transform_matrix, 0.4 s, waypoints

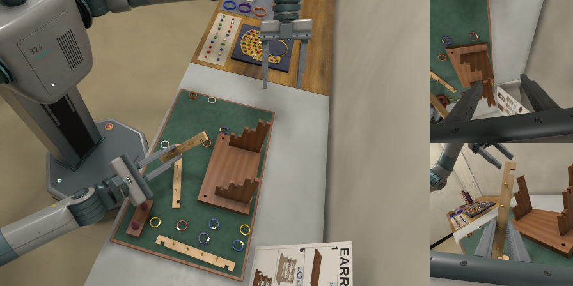R 589 -90 151, 33 93 -16, 79 -37 -48, 23. L 782 193 281, 34 -45 -82, 92 34 20, 82. Base. Camera 826 -407 828, -19 50 -84, 89 45 7
right matrix: 0.508 0.795 0.332 0.589 -0.037 -0.365 0.930 -0.090 0.861 -0.485 -0.156 0.151; gripper: 0.023
left matrix: -0.188 0.920 0.342 0.782 0.824 0.338 -0.454 0.193 -0.534 0.197 -0.822 0.281; gripper: 0.082
base: 0.000 0.000 0.000

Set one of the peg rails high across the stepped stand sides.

right matrix: 0.596 0.508 0.622 0.651 -0.586 -0.254 0.769 -0.043 0.549 -0.823 0.146 0.193; gripper: 0.000
left matrix: -0.188 0.920 0.343 0.782 0.823 0.338 -0.456 0.193 -0.536 0.197 -0.821 0.281
base: 0.000 0.000 0.001
